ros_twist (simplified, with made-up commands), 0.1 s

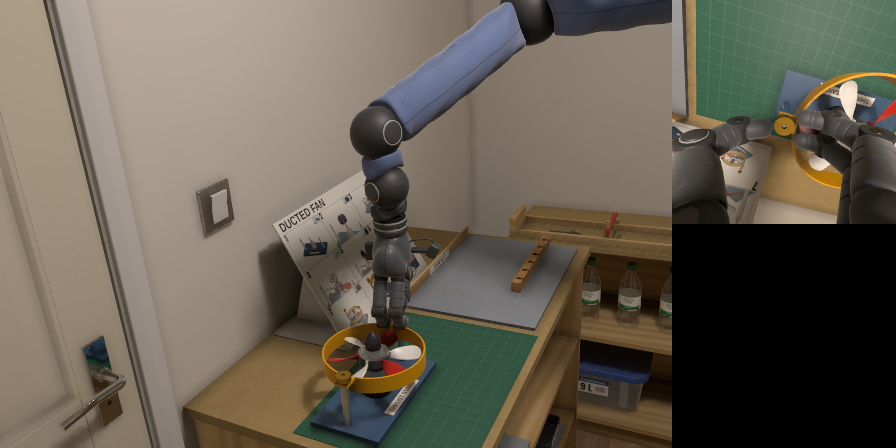R 748 -180 107, 0 -5 -100, -11 99 -5, 27, tips 0 -26 158, 15 24 160, -15 24 160. Base. Camera 359 820 705, 42 -84 -35, -91 -41 -10

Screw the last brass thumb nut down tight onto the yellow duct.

twist: {linear: {x: -0.016, y: -0.013, z: 0.005}, angular: {x: 0.00, y: 0.00, z: 0.00}}
gripper: {position: 0.020}
thumb: {thumb_x: 0.000, thumb_y: 0.047, thumb_z: -0.001}
index: {index_x: 0.000, index_y: -0.053, index_z: 0.001}
middle: {middle_x: 0.000, middle_y: -0.044, middle_z: 0.000}
cmd_vel: {linear: {x: 0.000, y: 0.000}, angular: {z: 0.00}}
